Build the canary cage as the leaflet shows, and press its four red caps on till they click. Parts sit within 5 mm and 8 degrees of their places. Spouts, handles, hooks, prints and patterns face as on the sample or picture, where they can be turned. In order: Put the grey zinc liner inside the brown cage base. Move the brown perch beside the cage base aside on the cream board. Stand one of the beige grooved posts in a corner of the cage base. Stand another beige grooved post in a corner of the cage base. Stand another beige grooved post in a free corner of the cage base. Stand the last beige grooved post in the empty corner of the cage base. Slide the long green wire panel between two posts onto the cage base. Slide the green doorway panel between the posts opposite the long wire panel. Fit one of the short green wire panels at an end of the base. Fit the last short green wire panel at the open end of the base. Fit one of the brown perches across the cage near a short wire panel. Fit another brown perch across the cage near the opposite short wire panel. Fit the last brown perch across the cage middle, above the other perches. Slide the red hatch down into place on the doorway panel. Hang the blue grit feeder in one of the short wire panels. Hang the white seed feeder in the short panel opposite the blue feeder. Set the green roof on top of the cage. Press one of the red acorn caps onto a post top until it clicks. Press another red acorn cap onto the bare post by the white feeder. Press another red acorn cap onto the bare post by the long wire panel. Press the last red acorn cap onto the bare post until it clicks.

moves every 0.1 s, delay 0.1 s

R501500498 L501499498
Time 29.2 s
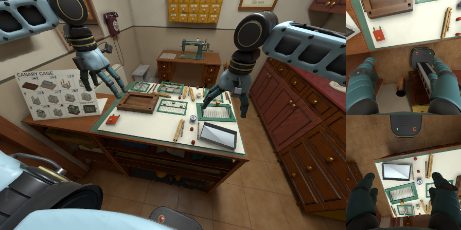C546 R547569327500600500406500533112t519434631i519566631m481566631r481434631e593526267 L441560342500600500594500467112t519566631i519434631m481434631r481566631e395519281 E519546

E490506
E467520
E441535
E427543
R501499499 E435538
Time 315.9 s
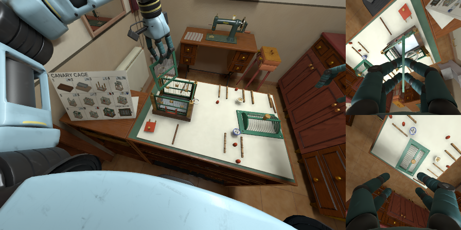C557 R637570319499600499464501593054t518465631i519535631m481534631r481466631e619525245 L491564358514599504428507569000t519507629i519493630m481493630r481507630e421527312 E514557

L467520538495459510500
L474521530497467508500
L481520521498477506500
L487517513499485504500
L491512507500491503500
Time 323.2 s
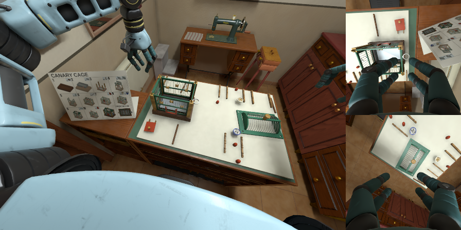C557 R637570319499600499464501593054t518465631i519535631m481534631r481466631e619525246 L471572357500600501405500532021t519518631i519482631m481482631r481518631e414530309 E514557

L471449442499509501500
L474457447499508501500
L478466456499507501500e480495480
L486478470
hold
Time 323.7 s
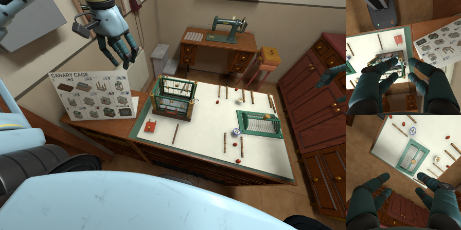C557 R637570320499600499464501593054t518465631i519535631m481534631r481466631e619525246 L461554337500600501409499542021t519518631i519482631m481482631r481518631e401527299 E514557

hold
hold
hold
hold
hold
hold
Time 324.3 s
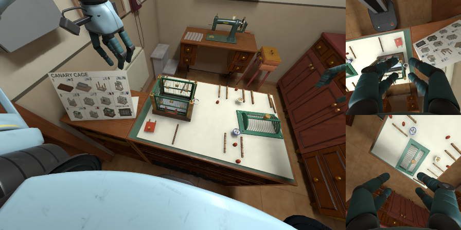C557 R637570320499600499464501593054t518465631i519535631m481534631r481466631e619525246 L460552334499600500410499544021t519518631i519482631m481482631r481518631e400526297 E514557

L499500498
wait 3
E494500
E474500
E444500
E410500
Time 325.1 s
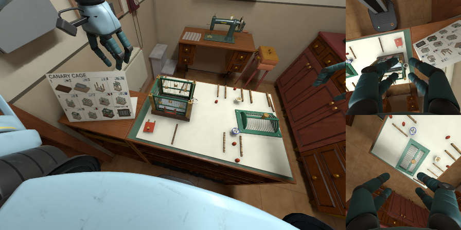C557 R635570324500600499462501592054t518465631i519535631m481534631r481466631e619525249 L457552333499600500409499541021t519518631i519482631m481482631r481518631e398526294 E513557

E381500
E361500
E351500
E352500
E363500
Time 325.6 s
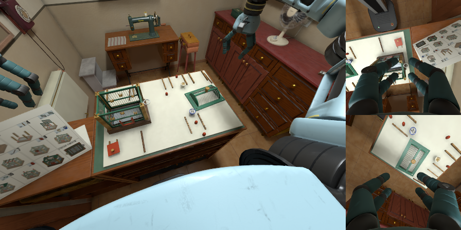C557 R558570384500600499415501553054t518465631i519535631m481534631r481466631e588525314 L408552289499600500402499481021t519518631i519482631m481482631r481518631e381526223 E477557

E385500
E416500
E451500
hold
hold
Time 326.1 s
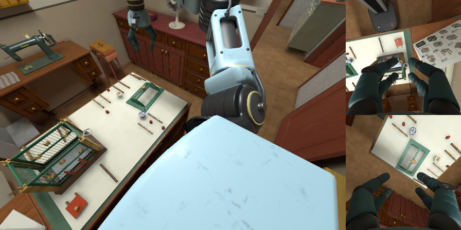C557 R466570390501600499400501498054t518465631i519535631m481534631r481466631e529525348 L392552228500600499429499430021t519518631i519482631m481482631r481518631e407526159 E444557

hold
hold
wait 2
B500500501
B500502509
B500506524
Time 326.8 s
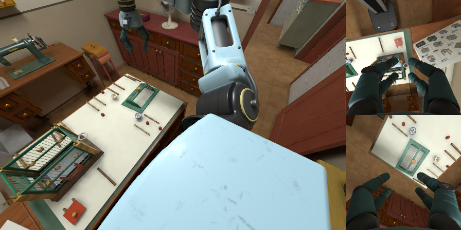C557 R461570389501600499400501495054t518465631i519535631m481534631r481466631e526525349 L393552225500600499431499428021t519518631i519482631m481482631r481518631e409526156 E442557

B501510539
B501513552
B501515562
B501517569
B501517571
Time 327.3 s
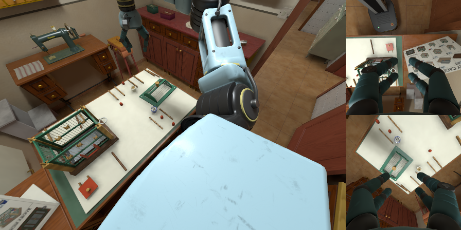C557 R461570389501600499400501495054t518465631i519535631m481534631r481466631e530525349 L393553225500600499431499428021t519518631i519482631m481481631r481518631e408526159 E442557

B500517570
B500516565
B501514556
B501511545
B500507531
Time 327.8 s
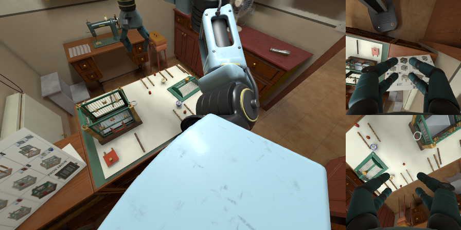C557 R462570389501600499400501495054t518465631i519535631m481534631r481466631e529525350 L393552225500600500431500428021t519518631i519482631m481481631r481518631e408526159 E442557

B500503516
B501502509
B503504516
B504507532
B506510548
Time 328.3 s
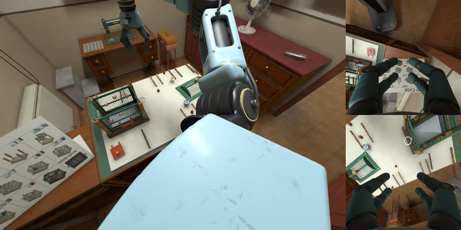C557 R461571389500600499400500495054t518465631i519535631m481534631r481466631e526525348 L392552225499600499431499428021t519518631i519482631m481481631r481518631e407526157 E442557

B507513559
B508515566
B509515570
B509515571
B508514567
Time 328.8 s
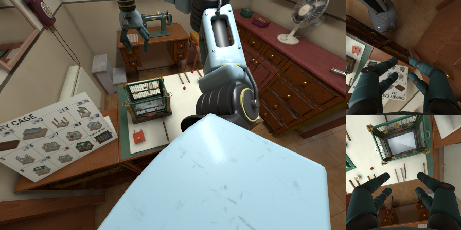C557 R462570389501600499400501495054t518465631i519535631m481534631r481466631e531525349 L393553225500600499431500428021t519518631i519482631m481481631r481518631e409526160 E442557

B507512559
B506510547
B504508534
L503499500500500500500 B502504518
hold
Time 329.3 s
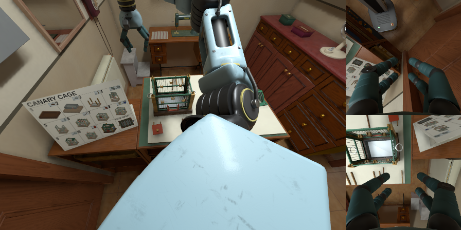C557 R462570389501600499400501495054t518465631i519535631m481534631r481466631e528525349 L393553225500600500431500428021t519518631i519482631m481481631r481518631e409526157 E442557

hold
hold
hold
hold
hold
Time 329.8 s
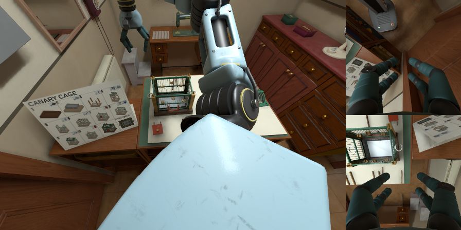C557 R461570389501600499400501495054t518465631i519535631m481534631r481466631e526525349 L393552225500600499431500428021t519518631i519482631m481481631r481518631e409526156 E442557

L500500498
hold
hold
hold
hold
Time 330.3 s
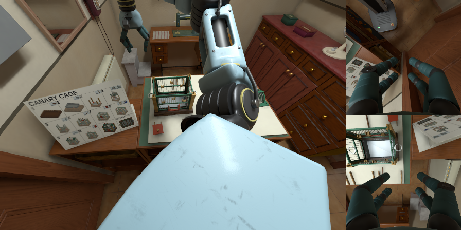C557 R461570389501600499400501495054t518465631i519535631m481534631r481466631e526525349 L393552225500600499431500428021t519518631i519482631m481481631r481518631e409526156 E442557

hold
hold
R501504499e498505500 L501504499e499505501
R501512499e498513500 L501512499e499513501
R501522499e498521500 L501522499e499521501
R501530499e499527500 L501530499e500527500
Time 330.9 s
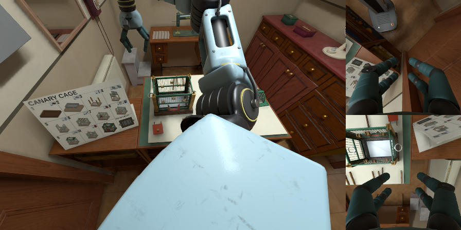C557 R461571389501600499400501495054t518465631i519535631m481534631r481466631e526525349 L393553225500600499431500428021t519518631i519482631m481481631r481518631e409526156 E442557

R501533499e499530500 L501533499e500530500
R501532499e499531500 L501533499e500531500
R501530498e498531500 L501531499e499531501
R501527498e498530500 L501528499e499530501
R501522499e497527499 L501522499e500526503
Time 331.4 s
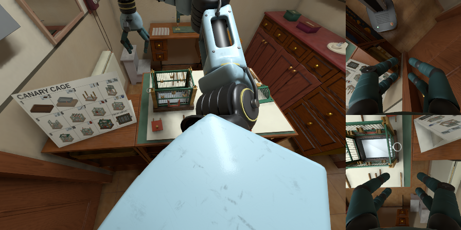C557 R461572389501600499400501495054t518465631i519535631m481534631r481466631e526525349 L393554225500600499431500428021t519518631i519482631m481481631r481518631e409527156 E442557

R501514499e497519499 L501514499e500518503
R501506499
hold
hold
hold
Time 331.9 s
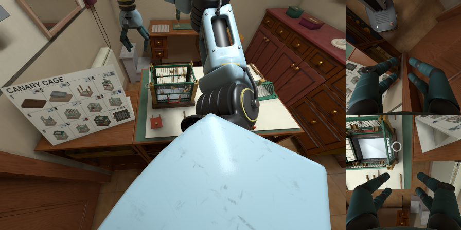C557 R461570389501600499400501495054t518465631i519535631m481534631r481466631e526525349 L393552225500600499431500428021t519518631i519482631m481481631r481518631e409526156 E442557

Rm500501500r500499500
Rt500490501i500509501m500510501r500490501
Rt500470498i500529498m500530498r500470499
Rt500455491i500548489m500547490r500452490
Rt500452482i500550481m500548483r500453484
Ri500536482m500536482r500464482
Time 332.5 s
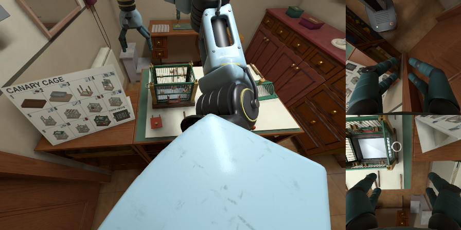C557 R461570389501600499400501495112t518430628i519567629m481567629r481433629e526525349 L393552225500600499431500428021t519518631i519482631m481481631r481518631e409526156 E442557

Rt500483488
hold
hold
R498499508500493501500t500506505i500494504m500495504r500505504
R496500518500485502500t500513509i500487508m500487508r500513508
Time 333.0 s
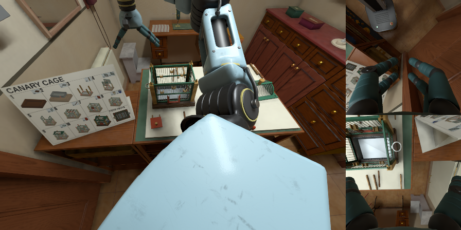C557 R461570389501600499400501495112t518406613i519594613m481594614r481406613e526525349 L393552225500600499431500428021t519518631i519482631m481481631r481518631e409526156 E442557

R495507528501477502500
R496515534501473503500t500510505i500495503m500490506r500510506
R500524537501471503500t500502501i500495503m500496502r500504502
R505530538502470503500t500502501i500497502m500498502r500503502
R512535537502469503500t500503501i500492504m500494503r500506503
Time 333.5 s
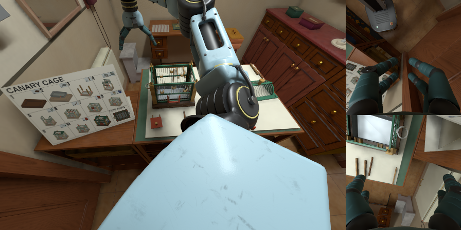C557 R460575401498600499407497464112t518419622i519582621m481581622r481419622e518528349 L393552225500600499431500428021t519518631i519482631m481481631r481518631e409526156 E442557

R517538535503468503500t500501501i500498501m500499501r500501501
R525542533503467504500
R531546531504466504500i500502499
R540550528504464504500m500501499
R548554525505463504500
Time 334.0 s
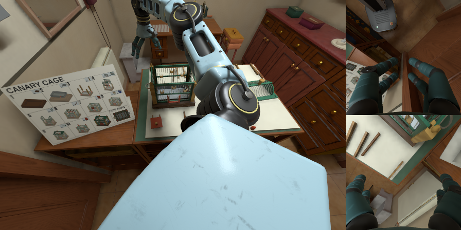C557 R468591415493600499432495427112t518420623i519579623m481579623r481421623e513538351 L393552225500600499431500428021t519518631i519482631m481481631r481518631e409526156 E442557

R554555520505463504500
R559555514505464503500
R559553508505467503500
R557550503504470503500
R545541500504477502500
